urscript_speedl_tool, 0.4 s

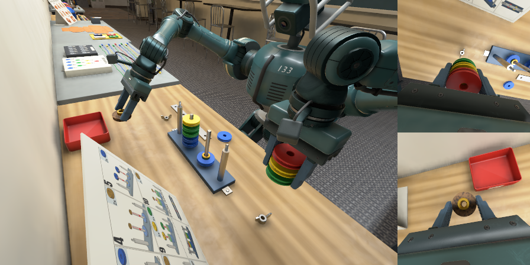R -219 314 503, -48 83 -30, -53 -1 85, 55. L 179 260 242, 1 100 0, -54 1 84, 56. Base. Camera 445, 4 60 80, 100 -7 0

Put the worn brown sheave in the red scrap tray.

speedl(in_tool([0.104, 0.185, 0.125, 0.01, 0.00, 0.01]), a=5) # right
rq_move(150) # right
speedl(in_tool([0.000, 0.000, 0.000, 0.00, 0.00, 0.00]), a=5) # left
rq_move(149) # left
set_base([0.000, 0.000, 0.000])
